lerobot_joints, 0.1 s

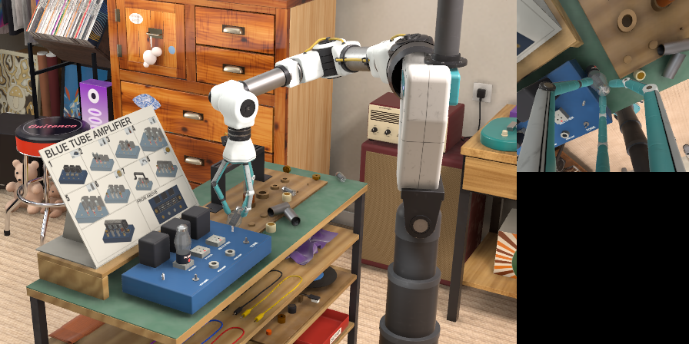R joints 69 60 -84 105 -104 81 39, 448 -252 87, 0 0 -100, -99 -12 0, 33, tips 0 -29 200, 17 10 199, -17 10 199. Torso joints 488. Base. Camera 149 1747 992, 12 -92 -37, -99 -13 1
{"j1.pos": 69.1, "j2.pos": 60.2, "j3.pos": -83.8, "j4.pos": 105.4, "j5.pos": -103.7, "j6.pos": 81.5, "j7.pos": 39.1, "grip.pos": 19, "thumb_x.pos": 0.0, "thumb_y.pos": -29.2, "thumb_z.pos": 199.9, "index_x.pos": 17.4, "index_y.pos": 10.3, "index_z.pos": 199.3, "middle_x.pos": -17.4, "middle_y.pos": 9.6, "middle_z.pos": 199.2, "t1.pos": 488.4, "forward.pos": 0.0, "left.pos": 0.0, "turn_left.pos": 0.0}

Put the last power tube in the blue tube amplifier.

{"j1.pos": 69.6, "j2.pos": 59.1, "j3.pos": -83.4, "j4.pos": 103.6, "j5.pos": -103.2, "j6.pos": 82.1, "j7.pos": 38.2, "grip.pos": 19, "thumb_x.pos": 0.0, "thumb_y.pos": -29.0, "thumb_z.pos": 199.8, "index_x.pos": 17.5, "index_y.pos": 10.2, "index_z.pos": 199.3, "middle_x.pos": -17.5, "middle_y.pos": 9.6, "middle_z.pos": 199.1, "t1.pos": 488.4, "forward.pos": 0.1, "left.pos": 0.1, "turn_left.pos": 0.0}
